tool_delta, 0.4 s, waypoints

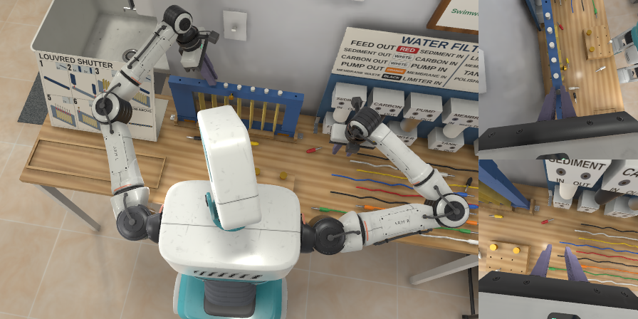R 335 1122 553, 2 99 16, 99 0 -16, 34. L -83 1034 768, 30 95 -4, -16 1 -99, 12. Base. Camera 2106, 0 91 42, 100 0 0

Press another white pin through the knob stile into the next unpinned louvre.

L494500519500500500488 B500500500
